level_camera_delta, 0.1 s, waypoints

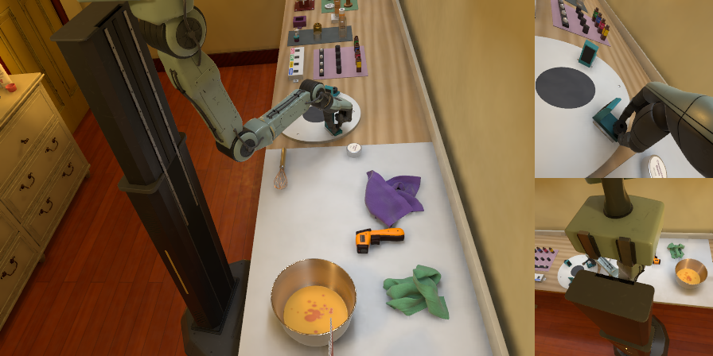R 126 1040 1313, 0 100 0, 79 0 61, 8, tips 10 38 148, 23 77 150, 9 53 84, -14 50 75. Base. Camera 1074, -10 70 71, 99 14 0

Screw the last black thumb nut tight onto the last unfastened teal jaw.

R498499501500501500492t510505499i499494498m500500499r500500499 B500500500
